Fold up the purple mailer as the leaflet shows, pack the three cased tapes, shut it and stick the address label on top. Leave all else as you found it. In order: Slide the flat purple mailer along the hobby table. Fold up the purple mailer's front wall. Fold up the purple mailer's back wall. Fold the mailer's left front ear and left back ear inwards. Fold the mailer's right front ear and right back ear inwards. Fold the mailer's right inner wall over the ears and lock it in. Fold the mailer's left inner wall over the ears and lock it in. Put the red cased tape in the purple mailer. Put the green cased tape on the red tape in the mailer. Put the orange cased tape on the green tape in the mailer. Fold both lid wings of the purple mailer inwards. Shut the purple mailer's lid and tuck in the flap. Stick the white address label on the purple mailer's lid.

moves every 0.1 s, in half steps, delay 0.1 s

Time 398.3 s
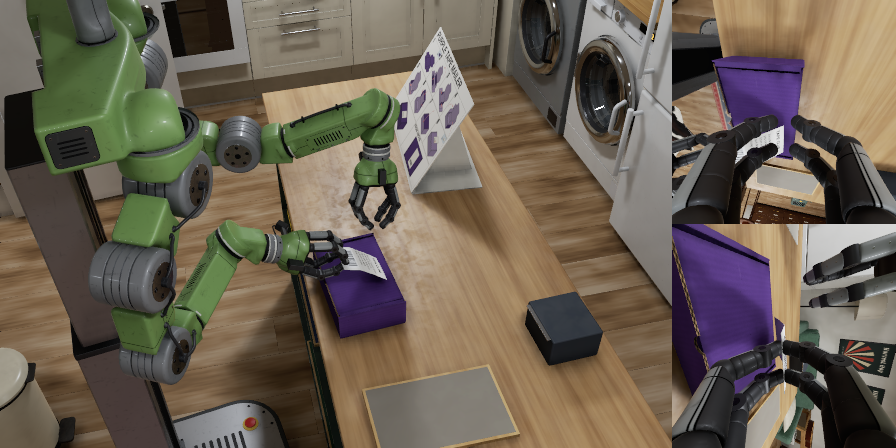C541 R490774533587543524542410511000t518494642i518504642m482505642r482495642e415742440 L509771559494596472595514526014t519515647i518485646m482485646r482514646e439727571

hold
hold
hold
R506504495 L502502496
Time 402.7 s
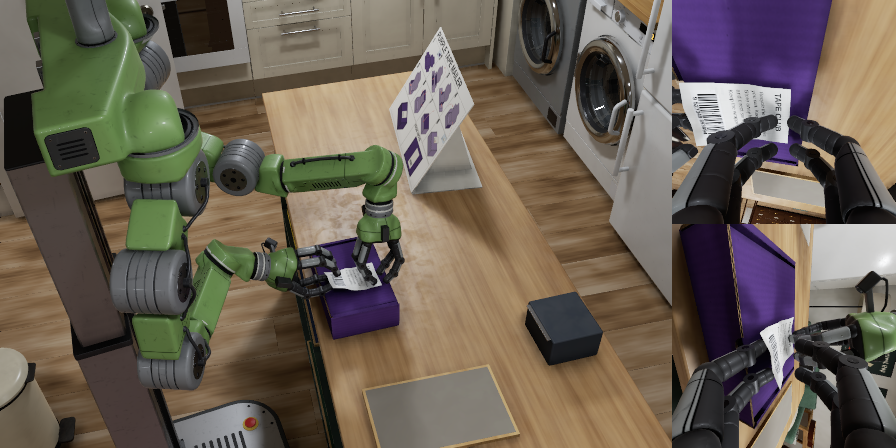C541 R480786531587543524542410511033t519472646i518521646m482521646r482475646e424744436 L509789534495596472596512526011t518512645i518485646m482485646r482515646e439736561

R480492450t500511498i500488497m500488497r500517496 Lt501523506
R493486425t500523493i500472488m500472488r500535486
R500484407t500531486i500462477m500462477r500544476
R502484403t500518492i500477487m500477487r500523488
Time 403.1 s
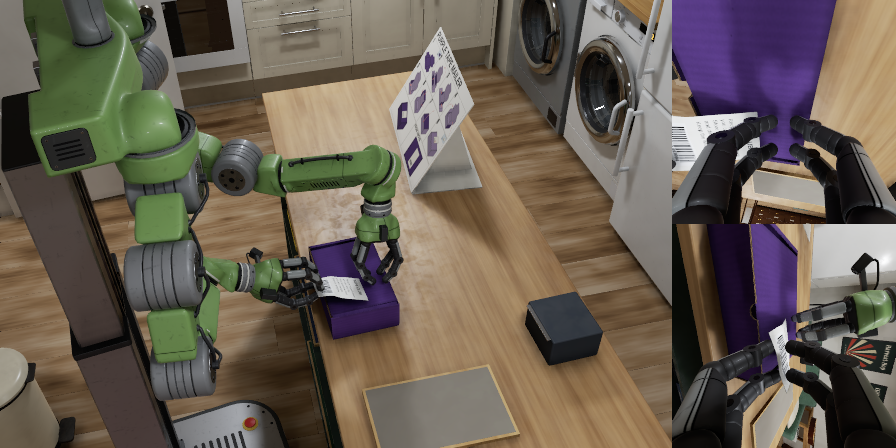C541 R475781519586543526542410509000t519490642i518501639m482506641r482495640e433737424 L509789534496596472596512526012t519513646i518485646m482485646r482515646e439736561

R506492398t500503499i500496499m500490495r500507498 Lt500521506
R509494418t500496502i500503503m500498499r500499502
R514500445t500493503i500507504m500502501r500495503 Lt500520505
Rt500492503i500509504m500505502r500492504
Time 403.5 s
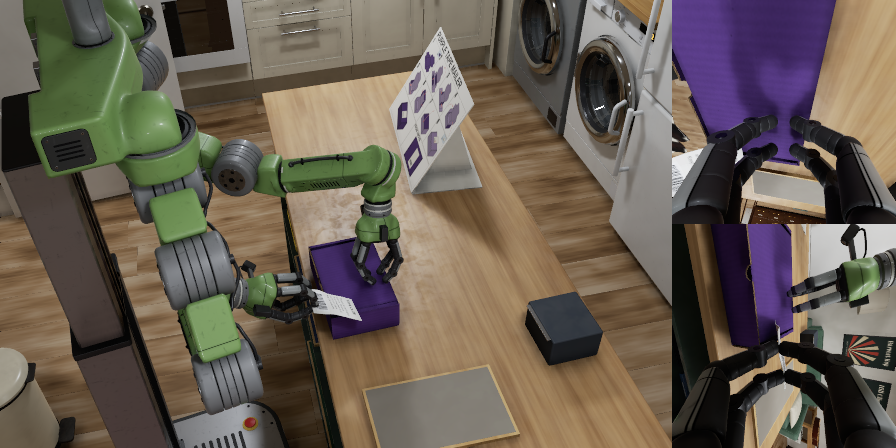C541 R474778507586544527543410509000t519488643i518502640m482506641r482494642e450732418 L509789534496596472596512526012t518513646i518485646m482485646r482515646e439736562

Rt500492503i500512504m500507503r501491504 Lt501521506
R508504481493502498500i500510503m500509503r501493502
Rt500497501m500507502r501495501e488534511
Rt500498500i500504501m500506501r501497500e494534512
